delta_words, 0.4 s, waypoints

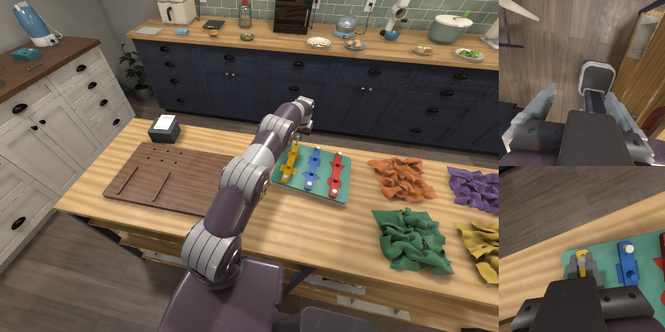R 228 651 695, 14 94 30, 92 -1 -40, 16. L -416 565 -226, 0 100 0, 21 0 98, 94. Base. Head -78 51. Camera 752, 0 78 62, 100 0 0

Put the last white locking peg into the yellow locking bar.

R down 10 tipaway 0 close 7 L right 0 tipaway 0 B500500500
